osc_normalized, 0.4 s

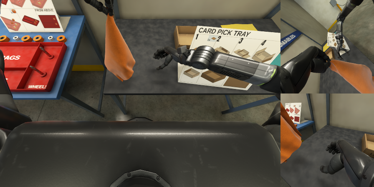R 437 -92 124, -4 63 -78, 98 17 9, 60, tips 15 9 124, 21 84 126, 4 84 125, -13 84 122, -27 87 109. L 423 107 381, 20 -29 -94, -2 96 -30, 0, tips 18 -48 121, 22 -60 127, 4 -51 123, -13 -49 121, -27 -51 110. Base. Head 0 66. Camera 60 0 572, 39 0 -92, 0 -100 0

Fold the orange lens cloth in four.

[-0.028, 0.030, 0.045, 0.139, 0.003, 0.011, -0.25, 0.000, 0.000, 0.000, 0.000, 0.000, 0.000, 0.000, 0.000, 0.000, 0.000, 0.000, 0.000, 0.000, 0.000, 0.000, -0.013, 0.015, 0.011, -0.026, 0.021, -0.249, 1.00, 0.000, 0.000, 0.000, 0.000, 0.000, 0.000, 0.000, 0.000, 0.000, 0.000, 0.000, 0.000, 0.000, 0.000, 0.000, 0.000, 0.000, 0.000, 0.000, 0.000]
